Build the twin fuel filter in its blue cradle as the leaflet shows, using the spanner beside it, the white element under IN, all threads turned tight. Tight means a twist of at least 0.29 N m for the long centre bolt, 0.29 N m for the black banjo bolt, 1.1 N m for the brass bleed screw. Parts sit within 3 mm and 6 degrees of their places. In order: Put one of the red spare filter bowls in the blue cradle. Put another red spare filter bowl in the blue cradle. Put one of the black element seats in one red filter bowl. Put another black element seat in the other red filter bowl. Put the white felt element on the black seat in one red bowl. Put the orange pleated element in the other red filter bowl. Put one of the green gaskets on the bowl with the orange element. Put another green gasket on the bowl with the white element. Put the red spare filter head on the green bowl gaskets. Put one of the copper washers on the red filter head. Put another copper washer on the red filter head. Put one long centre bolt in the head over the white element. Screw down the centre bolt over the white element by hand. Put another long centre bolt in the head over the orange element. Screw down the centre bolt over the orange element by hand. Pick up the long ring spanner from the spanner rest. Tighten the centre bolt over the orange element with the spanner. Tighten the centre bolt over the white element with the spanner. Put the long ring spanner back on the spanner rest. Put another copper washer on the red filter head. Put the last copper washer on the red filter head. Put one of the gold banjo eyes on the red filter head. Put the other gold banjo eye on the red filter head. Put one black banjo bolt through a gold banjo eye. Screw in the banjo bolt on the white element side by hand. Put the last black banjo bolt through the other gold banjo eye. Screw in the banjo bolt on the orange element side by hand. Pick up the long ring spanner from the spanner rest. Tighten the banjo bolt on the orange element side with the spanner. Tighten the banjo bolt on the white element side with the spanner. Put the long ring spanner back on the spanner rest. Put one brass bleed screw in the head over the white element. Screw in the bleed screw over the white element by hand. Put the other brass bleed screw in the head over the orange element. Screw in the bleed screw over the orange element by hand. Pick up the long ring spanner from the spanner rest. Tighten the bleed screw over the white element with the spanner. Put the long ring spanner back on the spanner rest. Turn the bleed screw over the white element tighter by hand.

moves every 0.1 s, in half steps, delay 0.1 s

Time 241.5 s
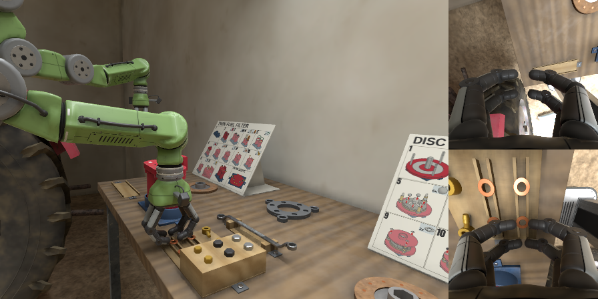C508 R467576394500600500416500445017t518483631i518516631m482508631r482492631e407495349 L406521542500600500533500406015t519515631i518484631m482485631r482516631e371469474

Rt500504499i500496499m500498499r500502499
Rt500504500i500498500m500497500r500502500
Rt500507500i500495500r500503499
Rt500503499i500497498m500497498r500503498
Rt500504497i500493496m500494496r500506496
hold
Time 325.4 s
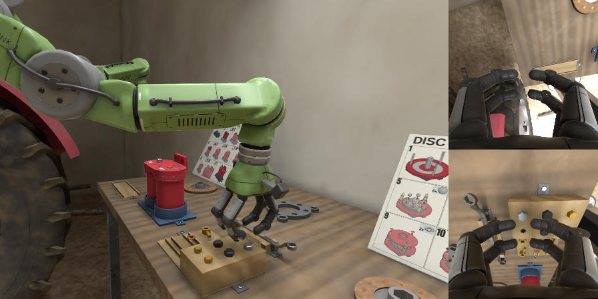C508 R508561372492599512416500445021t518482631i518519631m482518631r482482631e437494351 L406521542500600500533500406015t519515631i518484631m482485631r482516631e371470474

R498526501
R499516498
R499508498
hold
hold
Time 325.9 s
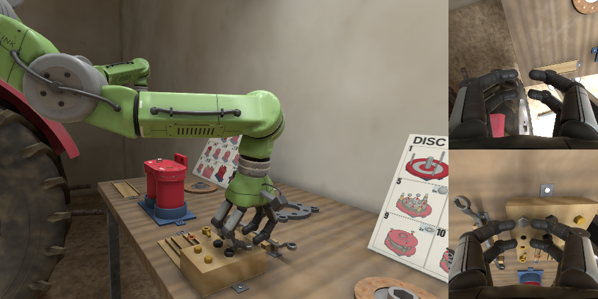C508 R508566373492599512416500445021t518482631i518519631m482518631r482482631e438494351 L406521542500600500533500406015t519515631i518484631m482485631r482516631e371470474

Rt501503500i500497500m500497500r500503500
Rt501506500i500494500m500495500r500505500
R499500498m500495500
Ri500494500m500495500r500505500
Rt500498499i500499499m500495500r500505500
Rm500495500r500505500
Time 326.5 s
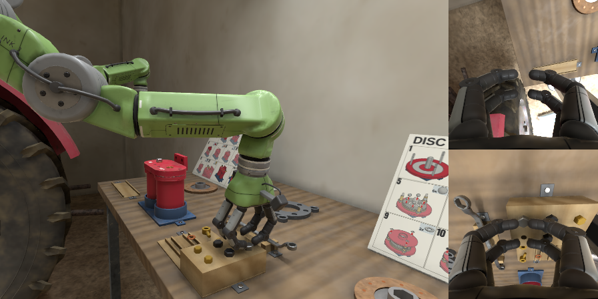C508 R508566373492599512416500445012t519486631i518514632m482512631r482488631e438494351 L406521542500600500533500406015t519515631i518484631m482485631r482516631e371470474

Rm500495500r500505500
Rm500495500r500505500
Rt500501500m500499499r500501499
Rt500503499i500496498m500497498r500503498
Rt500504499i500494498m500496497r500504497
hold
Rt500504499i500494498m500495498r500504498
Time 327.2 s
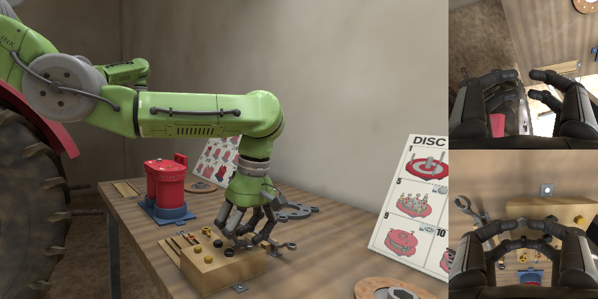C508 R508566373492599512416500445011t519486630i518513631m482506630r482494630e438494351 L406521542500600500533500406015t519515631i518484631m482485631r482516631e371470474

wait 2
R497494500
R497488500
R499472498
R499458498t500506497i500491496m500494497r500506497
R499454498m500493496r500507496
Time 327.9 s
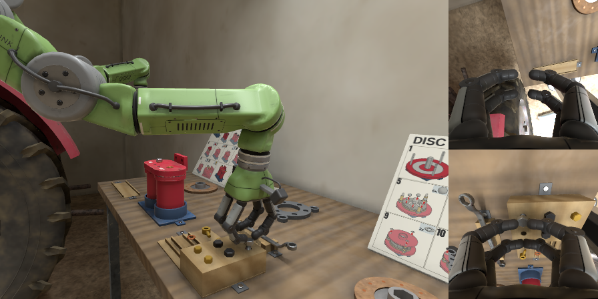C508 R508561373492599512416500445011t519486631i518513631m482506630r482494630e437494351 L406521542500600500533500406015t519515631i518484631m482485631r482516631e371470474

R494452502500496500500t500507497i500490495m500492496r500508496
R477444522500474497500
R456438545498450494500
R442442563498434494500
R435452571496426495500
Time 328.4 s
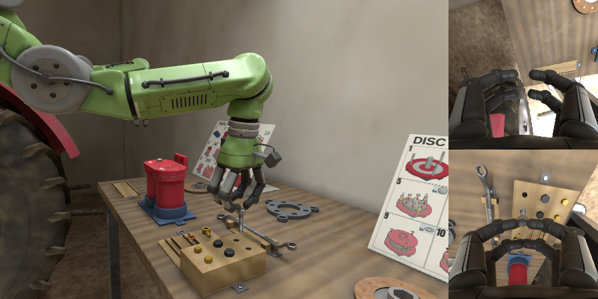C508 R501546381493599509436502423011t519486632i518513631m482505630r482494630e431491353 L406521542500600500533500406015t519515631i518484631m482485631r482516631e371470474

R432462573496422495500
R431464571496420498500
R431466571497422500500
R434466572497422500500
R433466570497422502500
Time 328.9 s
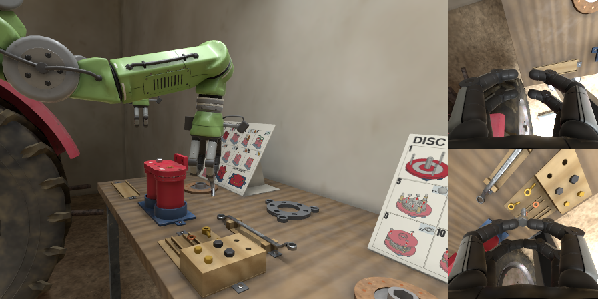C508 R483537400494600500502500400011t519486632i518513631m482505630r482494630e423486358 L406521542500600500533500406015t519515631i518484631m482485631r482516631e371470474

R433464570497422502500
R433466570498422504500
R434466572498424504500
R434468569496424505500
R436474568498426507500
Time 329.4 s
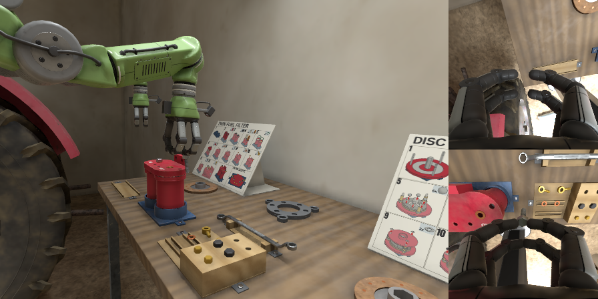C508 R464527421495599491572497430011t519486632i518513631m482505630r482494630e420477366 L406521542500600500533500406015t519515631i518484631m482485631r482516631e371470474

R441490561498432507500
R451504551498444507500
R470506527499466506500
R489502508
Rt500507495
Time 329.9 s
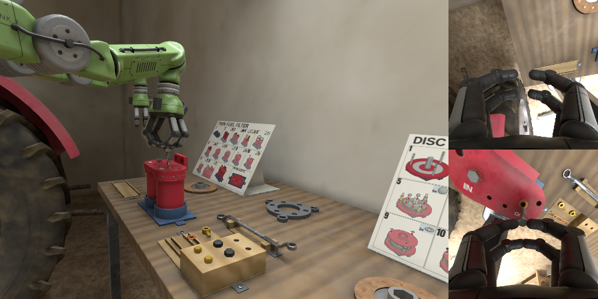C508 R456528430494599487591500459011t519486632i518513631m482505630r482494630e419473373 L406521542500600499533500406015t519515631i518484631m482485631r482516631e371470474

hold
hold
hold
R499498496
hold
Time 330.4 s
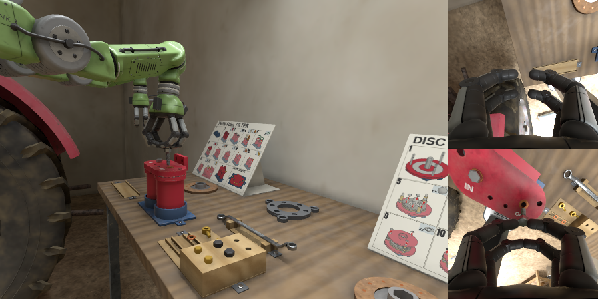C508 R456528430494599487591500458011t519486631i518513631m482505630r482494630e419474373 L406521542500600499533500406015t519515631i518484631m482485631r482516631e371470474

hold
hold
R503500500
R505504504500500503500
R506506505498500504500
R505506504
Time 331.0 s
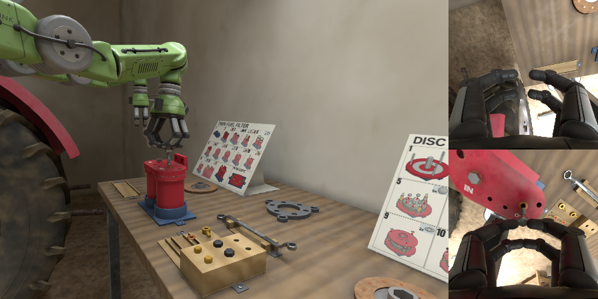C508 R457529431492599487591501458011t519486631i518513631m482505630r482494630e420473374 L406521542500600500533500406015t519515631i518484631m482485631r482516631e371470474

R503504500
R500506497
R499506496
R498504497
R499502498
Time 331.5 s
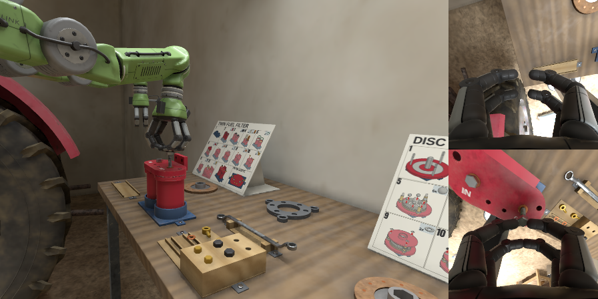C508 R457530432492599486591501458011t519486631i518513631m482505630r482494630e420474375 L406521542500600500533500406015t519515631i518484631m482485631r482516631e371470474

hold
hold
hold
R499510496
R499520496
R499526496
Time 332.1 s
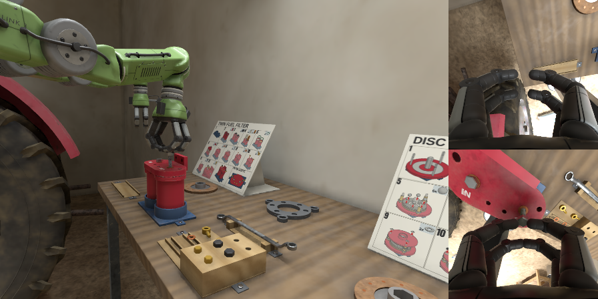C508 R457532432492599486591501458011t519487631i518513631m482505630r482494630e420476375 L406521542500600499533500406015t519515631i518484631m482485631r482516631e371470474

R500524497
R498518497
R499510498
R500508497
R499506496
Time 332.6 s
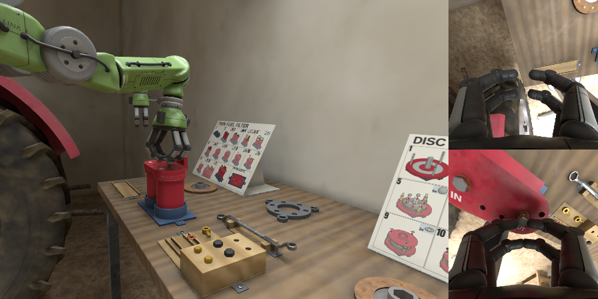C508 R457537432492599486591501458011t519487631i518513632m482505630r482494630e420478375 L406521542500600499533500406015t519515631i518484631m482485631r482516631e371470474

hold
hold
R494502499502540499500i501488494m500491495r500509495
R491500504502580496500t499508495i501487493m500491494r500510494e501510494 Le501502502
R489500506500598497500i501487493 Le502494503
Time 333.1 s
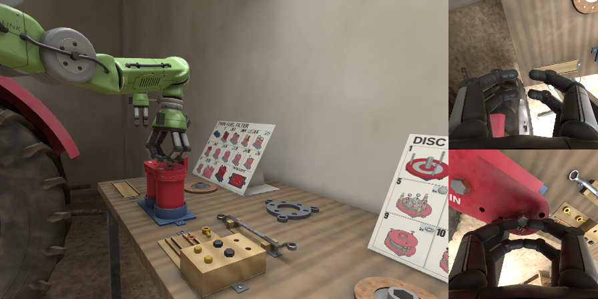C508 R457538432491599489581501442011t519486631i518513631m482505630r482494630e420479374 L406521542500600499533500406015t519515631i518484631m482485631r482516631e371470474

R493500508499600498500i501487493m500490494
R494500509500600500500i501487493
R497500510500600500500i501487493
R497500510500600500500
R500500510500600500500
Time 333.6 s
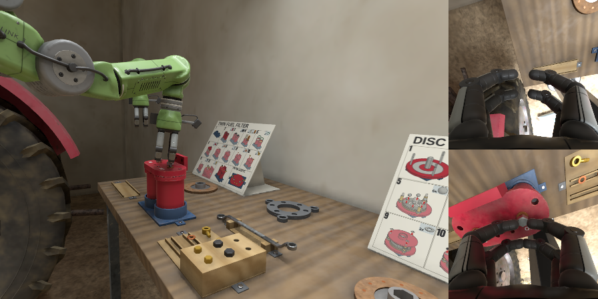C508 R455538436486599499505500400011t518486631i518513632m482505630r482494630e420486372 L405521542500600499533500406015t519515631i518484631m482485631r482516631e371470474

R504500509501600502500
R506500508500594500500t500506497i500490495m500493496r500508496
R504500505500560500500t500502499i500497499m500497499r500503499
R502500499t500499500i500501500m500501500r500499500
R500500497500504500500t500498500
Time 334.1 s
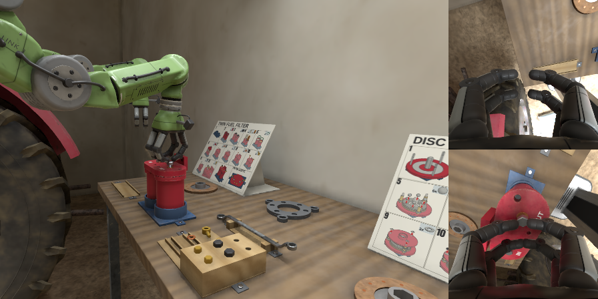C508 R456538439489599509438500422011t518486631i518513632m482506631r482494630e419491371 L405521542500600500533500406015t519515631i518484631m482485631r482516631e371470474

Rt500497500i500503500m500502500r500498500
Rt500497500i500504500m500502500r500498500
Rt500495500i500505500m500507500r500493500
Rt500499500i500502500m500509500r500492500
Ri500500499
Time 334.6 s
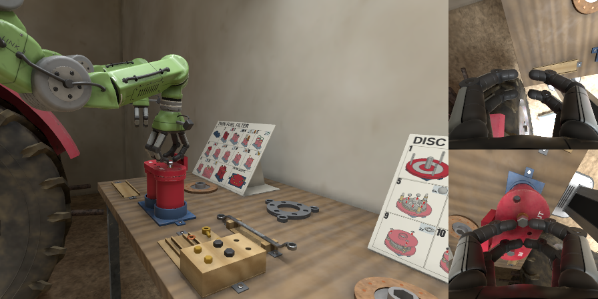C508 R456538439489599508437500422020t518481631i518517632m482510631r482489630e419491371 L406521542500600499533500406015t519515631i518484631m482485631r482516631e371470474

Rr500496500
R499496496t501501499
R499488496
R502480496499500498500
R512484489492500489500
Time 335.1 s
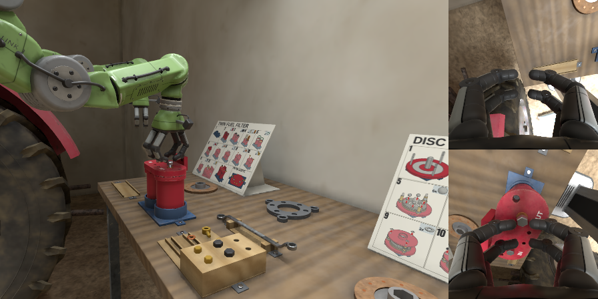C508 R456536438490599508437500422018t519483630i518517631m482516631r482484630e419490371 L406521542500600499533500406015t519515631i518484631m482485631r482516631e371470474

R522494479483500478500
R528500474477500472500
R528498474477500472500
R517498482486500481500
R506500491494500492500
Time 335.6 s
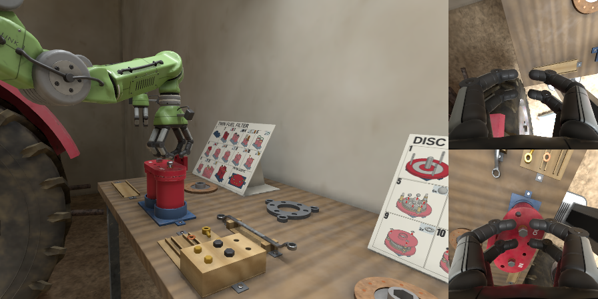C508 R462535433509599493437500422018t519483630i518517631m482516631r482484630e417488372 L406521542500600499533500406015t519515631i518484631m482485631r482516631e371470474

R500506497
R499512498
R499512498
R499508498t500503500i500497500m500497500r500503500
Rt500505500i500495500m500495500r500505500
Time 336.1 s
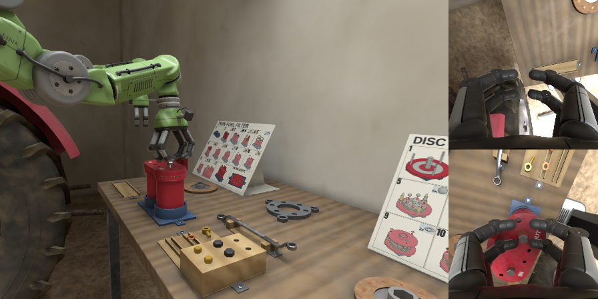C508 R463537433511599491437500422018t519483630i518517631m482516631r482484630e417489373 L406521542500600500533500406015t519515631i518484631m482485631r482516631e371470474

R499500496i500495500m500495500
Rt500504500i500495500m500495500r500505500
Rt500503501i500495500m500500499r500500499
Rt500503500i500495500m500500499r500500499
Rt500503500i500495500
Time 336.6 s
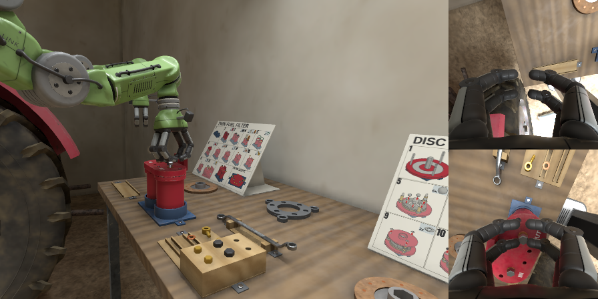C508 R463538433511599491437500422005t519489631i518510631m482513631r482486631e417489372 L406521542500600499533500406015t519515631i518484631m482485631r482516631e371470474

Rt500504500i500495500
Rt500504500
R499498498t500504500
R498498497500508500500t500500499i500498498m500498499r500502499
R492498493500550500500t500500498i500496497m500497498r500504498
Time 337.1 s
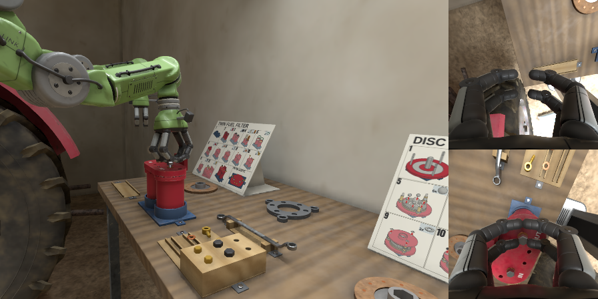C508 R463538433511599491437500423000t519493631i518506632m482513631r482485631e417489372 L406521542500600500533500406015t519515631i518484631m482485631r482516631e371470474

R488500491500594500500
R486500491500618500500t500502499i500496498m500496498r500505498
R484498492500622500500
R483498498500624500500
R483500500500624500500
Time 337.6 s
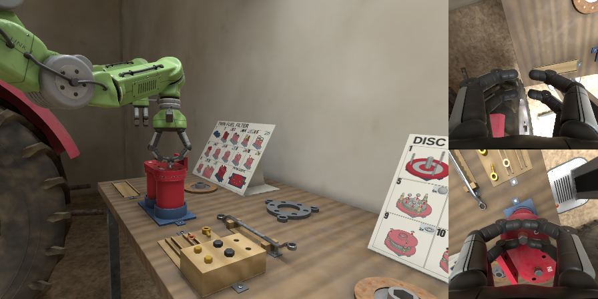C508 R459538431500599486400500501000t519492630i518505630m482514631r482486631e420490375 L406521542500600500533500406015t519515631i518484631m482485631r482516631e371470474

R485500504500624500500
R486500505500622500500
R489498508500622500500
R491500512501624502500
R495500514501624502500
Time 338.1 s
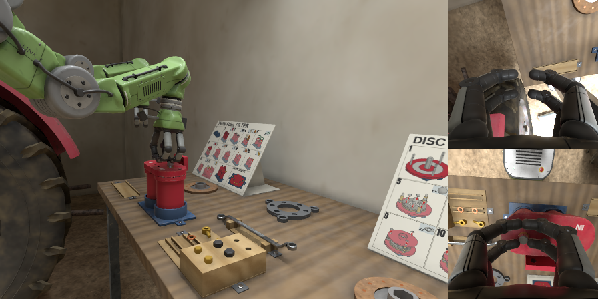C508 R455538434488599494458500591000t519492630i518505630m482514631r482486631e421496375 L406521542500600500533500406015t519515631i518484631m482485631r482516631e371470474

R500498513501622502500t500501499
R502498513500622500500
R506498511500616500500i500497498
R505498506501574502500t500499499i500501499m500497499r500502499
R503498500501530502500t500494500i500508500m500501499r500499499
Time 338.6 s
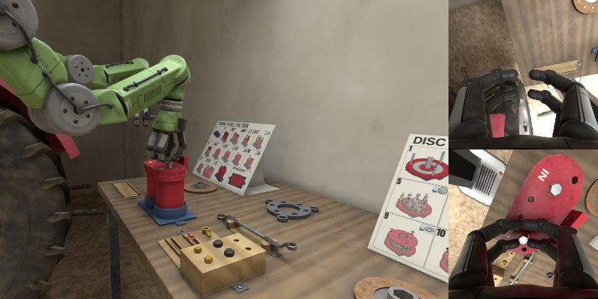C508 R456538438489599508558500581000t519492630i518505630m482514631r482486631e421503373 L406521542500600500533500406015t519515631i518484631m482485631r482516631e371470474

Rt500491501i500512501m500503500r500498500
Rt500492501i500511501m500504500r500497500
Rt500496500i500506500
Rm500501500
hold
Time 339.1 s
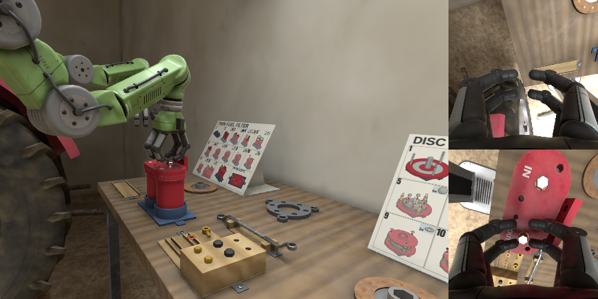C508 R456538439489599509563500578017t519483630i518516630m482517631r482483631e421503373 L406521542500600499533500406015t519515631i518484631m482485631r482516631e371470474

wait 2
R496500491500450500500
R492500483500400500500
R494498482500378500500
R498498481500376500500
R502498479500376500500
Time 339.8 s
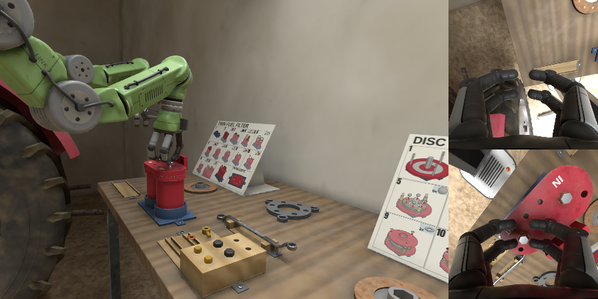C508 R455538436486599500500500600017t519483630i518516630m482517630r482483631e422498375 L406521542500600499533500406015t519515631i518484631m482485631r482516631e371470474

R504498479502376499500
R508498484502376499500
R510498487500376500500
R514498489500376500500
R516498491500378500500
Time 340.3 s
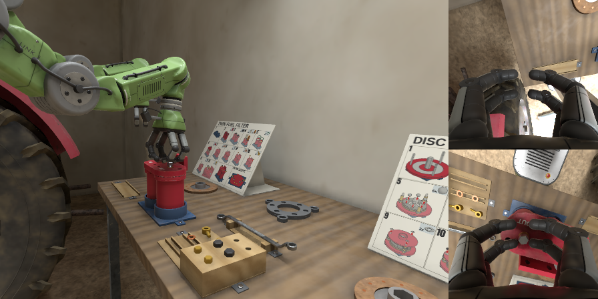C508 R457538432494599488410500543017t519483630i518516630m482517630r482483631e420491375 L406521542500600499533500406015t519515631i518484631m482485631r482516631e371470474

R515498496500378500500
R514500499500376500500
R515500504502376499500
R514498505502386499500t500504500i500498500m500497500r500503500
R507498502502428499500t500506500i500495500m500495500r500505500
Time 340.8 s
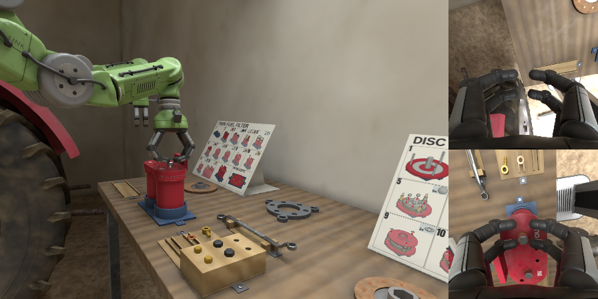C508 R462538432509599490428500430016t519484630i518516630m482516630r482483631e418489373 L406521542500600499533500406015t519515631i518484631m482485631r482516631e371470474

R502498499500472500500r500505500
Rt500504500i500495500m500495500r500505500
Rt500503500i500495500m500495500r500500499e498456494
Ri500495500m500500499r500500499
Rt500503500i500495500m500500499
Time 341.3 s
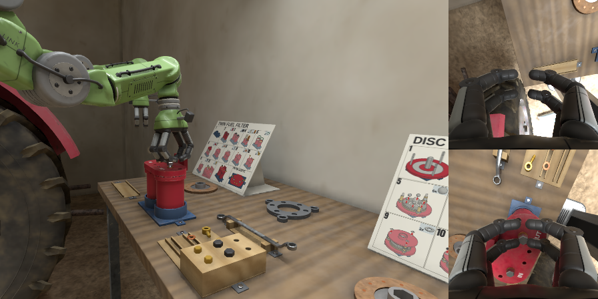C508 R463538433510599491438499422003t519490630i518510630m482513632r482485631e417489372 L406521542500600499533500406015t519515631i518484631m482485631r482516631e371470474

Rt500503500i500495500
Rt500504500e498456494
Rt500504500
R498498497502508499500t500501499i500497498m500496499r500504499
R492498493502550499500t500501498i500496497m500495498r500505498
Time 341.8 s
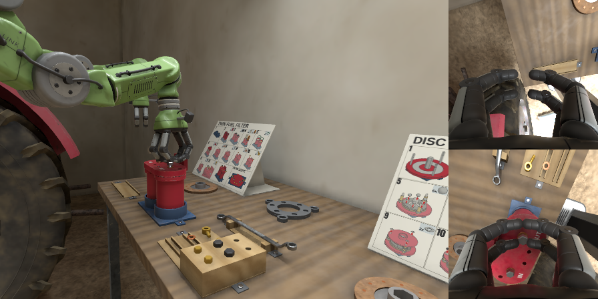C508 R463538433510599491437500422000t519494631i518506631m482513631r482485631e417489372 L406521542500600499533500406015t519515631i518484631m482485631r482516631e371470474

R487500490500596500500i500495497
R486500491500618500500i500496498
R485500494500622500500
R483500498500624500500
R483500500498624501500
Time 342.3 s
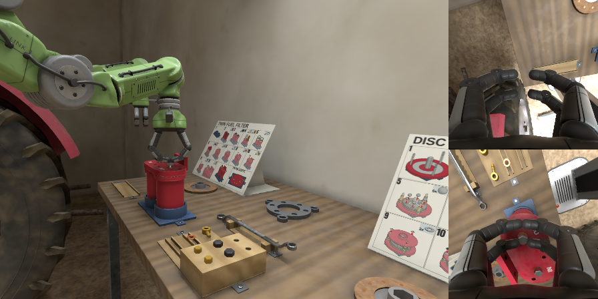C508 R459538431500599487400501501000t519493630i518505630m482513631r482486631e419491375 L405521542500600500533500406015t519515631i518484631m482485631r482516631e371470474

R485500504500624503500
R488500507501624502500
R490500510500622500500
R494500512500622500500
R497500512500624500500
